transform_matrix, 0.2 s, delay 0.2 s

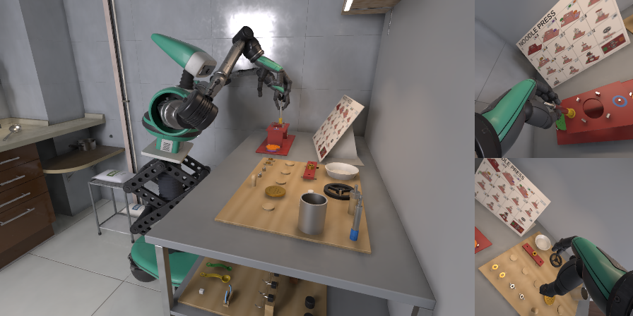R 471 -237 330, 5 0 -100, 100 0 5, 79, tips 15 0 124, 24 93 126, 7 94 125, -10 40 66, -21 39 60. L 557 233 196, 0 1 -100, -100 2 0, 7, tips 16 -36 123, 24 -58 124, 5 -57 124, -9 -40 59, -21 -39 53. Base. Camera 387 -1265 447, -5 94 -35, 100 5 0
right matrix: -0.003 0.999 0.054 0.471 1.000 0.003 0.001 -0.237 0.001 0.054 -0.999 0.330; gripper: 0.079; thumb: 0.015 0.000 0.124; index: 0.024 0.093 0.126; middle: 0.007 0.094 0.125; ring: -0.010 0.040 0.066; little: -0.021 0.039 0.060
left matrix: -0.017 -1.000 -0.003 0.557 -1.000 0.016 0.005 0.233 -0.005 0.004 -1.000 0.196; gripper: 0.007; thumb: 0.016 -0.036 0.123; index: 0.024 -0.058 0.124; middle: 0.005 -0.057 0.124; ring: -0.009 -0.040 0.059; little: -0.021 -0.039 0.053
base: 0.000 0.000 0.000

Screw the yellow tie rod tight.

right matrix: -0.003 0.999 0.054 0.471 1.000 0.003 0.001 -0.238 0.000 0.054 -0.999 0.329; index: 0.024 0.094 0.125
left matrix: -0.782 -0.624 -0.002 0.558 -0.624 0.782 0.004 0.233 -0.001 0.005 -1.000 0.195; gripper: 0.000; thumb: 0.015 -0.053 0.117; index: 0.022 -0.049 0.121; middle: 0.005 -0.050 0.121; ring: -0.010 -0.042 0.057; little: -0.021 -0.040 0.052
